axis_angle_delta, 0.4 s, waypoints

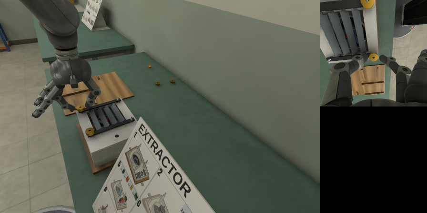R 408 141 116, -4 1 -100, -98 21 4, 32, tips 0 -29 176, 30 124 157, 0 27 178, -30 125 157. Base. Camera 344 -406 511, 48 62 -63, 81 -58 5

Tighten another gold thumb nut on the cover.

position: 0.2 -0.1 0.0; rotation: 0.00 0.00 1.00 4.6; gripper: 3.1; thumb: 0.0 0.2 0.0; index: 0.0 0.0 0.0; middle: 0.0 -0.2 0.0; ring: 0.0 0.0 0.1
base: 0.0 0.0 -0.1
